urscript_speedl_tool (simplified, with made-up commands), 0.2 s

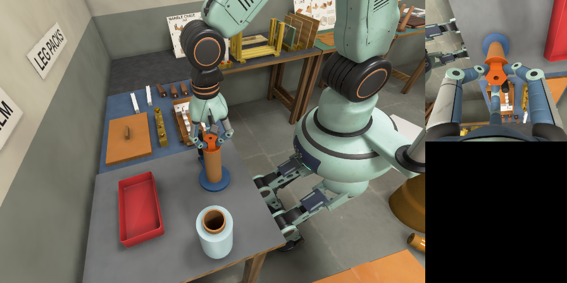R -31 392 398, -1 100 0, -94 -1 35, 28, tips 0 -22 145, 18 12 145, -21 10 145. Base. Camera 578, -5 71 71, 100 7 0

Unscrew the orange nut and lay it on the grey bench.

speedl(in_tool([-0.001, -0.001, -0.001, -0.02, -0.02, -2.17]), a=5)
rq_move(231)
set_thumb([0.000, 0.000, 0.000])
set_index([0.000, 0.000, 0.000])
set_middle([0.000, 0.000, 0.000])
set_base([0.000, 0.000, 0.00])
